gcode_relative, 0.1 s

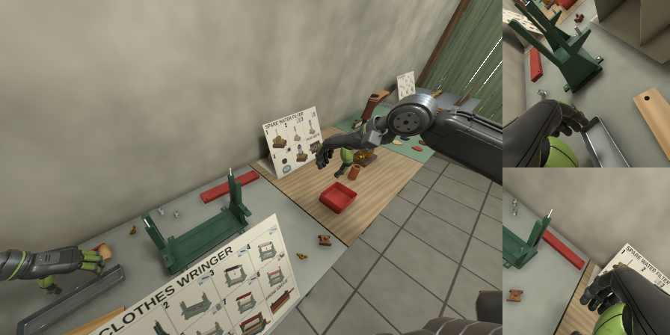R 434 -340 335, 0 0 -100, 91 41 0, 35, tips 15 22 124, 21 72 125, 4 72 125, -13 73 122, -28 75 109. L 407 409 97, -3 8 -100, -34 93 9, 76, tips 15 -1 124, 21 -92 125, 4 -92 125, -12 -93 122, -27 -94 107. Base. Head -14 40. Camera 105 -21 670, 75 -19 -64, -25 -97 0

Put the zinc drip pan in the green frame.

T2 G91 G1 X-0.4 Y2.4 Z0.1 A0.0 B0.0 C-4.1 S76.3
